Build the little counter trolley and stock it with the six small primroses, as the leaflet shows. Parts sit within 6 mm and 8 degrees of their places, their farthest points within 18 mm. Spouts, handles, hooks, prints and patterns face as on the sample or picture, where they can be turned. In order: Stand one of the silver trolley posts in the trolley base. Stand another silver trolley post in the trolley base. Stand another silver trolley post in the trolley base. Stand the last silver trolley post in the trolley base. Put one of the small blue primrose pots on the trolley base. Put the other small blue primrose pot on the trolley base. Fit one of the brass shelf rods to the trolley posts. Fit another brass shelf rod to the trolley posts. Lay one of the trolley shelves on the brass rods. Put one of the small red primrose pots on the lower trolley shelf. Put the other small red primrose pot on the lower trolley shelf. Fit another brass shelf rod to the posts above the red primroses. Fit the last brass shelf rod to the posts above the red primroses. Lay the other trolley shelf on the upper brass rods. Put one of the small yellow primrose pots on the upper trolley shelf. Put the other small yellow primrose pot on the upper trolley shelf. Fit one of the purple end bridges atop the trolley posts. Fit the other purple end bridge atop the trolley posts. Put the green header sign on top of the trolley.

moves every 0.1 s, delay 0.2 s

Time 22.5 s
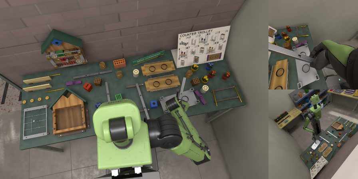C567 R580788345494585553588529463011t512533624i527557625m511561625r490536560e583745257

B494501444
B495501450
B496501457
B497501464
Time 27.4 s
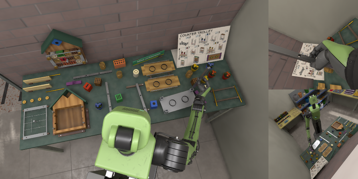C567 R613779388474498596594523526011t512533624i527556625m511561625r490536560e571756272

hold
R499503500
R499508500499500500500
R498511501499500501500
R498510501499501501500
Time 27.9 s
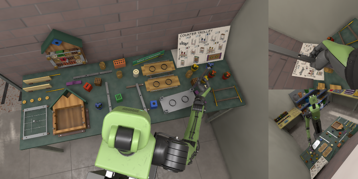C567 R613780387474499596594523526011t512533624i527556625m511561625r490536560e571756273

R499508500
R499505500
R499504500
R500504500
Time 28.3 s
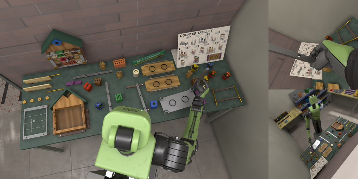C567 R612784388474500597594524525011t512533624i527556625m511561625r490536560e570756274

R500505500
R500507500
R500510499
R500513499
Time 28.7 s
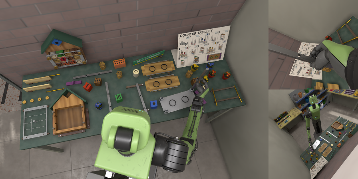C567 R612784388474499597594524525011t513533624i528557625m511561625r490536560e570756276

R499517498
R499520498
R500522498
R501524497
